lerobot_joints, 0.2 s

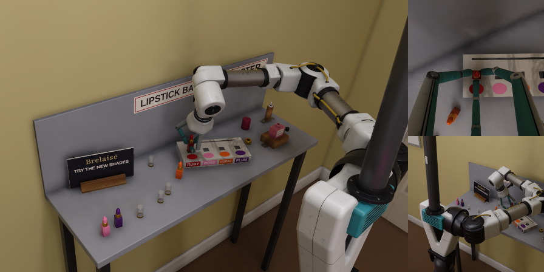R joints 100 31 -90 100 -114 95 35, 625 -104 67, 42 -23 -88, -80 -56 -23, 17, tips 0 -14 199, 14 9 199, -12 7 199. Torso joints 277. Base. Camera -152 680 858, 56 -61 -56, -68 -73 11
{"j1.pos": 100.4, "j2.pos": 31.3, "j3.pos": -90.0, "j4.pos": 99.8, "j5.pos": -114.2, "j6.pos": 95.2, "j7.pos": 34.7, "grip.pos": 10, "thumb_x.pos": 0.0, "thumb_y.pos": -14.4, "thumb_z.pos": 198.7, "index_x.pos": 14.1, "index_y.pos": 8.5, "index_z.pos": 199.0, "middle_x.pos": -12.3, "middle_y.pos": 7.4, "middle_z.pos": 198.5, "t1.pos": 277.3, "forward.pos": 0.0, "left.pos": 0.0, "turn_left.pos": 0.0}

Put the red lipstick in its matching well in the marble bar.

{"j1.pos": 99.9, "j2.pos": 31.3, "j3.pos": -90.3, "j4.pos": 99.7, "j5.pos": -114.7, "j6.pos": 94.9, "j7.pos": 34.9, "grip.pos": 2, "thumb_x.pos": 0.0, "thumb_y.pos": -5.6, "thumb_z.pos": 195.8, "index_x.pos": 3.0, "index_y.pos": -1.2, "index_z.pos": 194.0, "middle_x.pos": -3.9, "middle_y.pos": 2.7, "middle_z.pos": 195.4, "t1.pos": 277.3, "forward.pos": -0.1, "left.pos": 0.0, "turn_left.pos": 0.0}
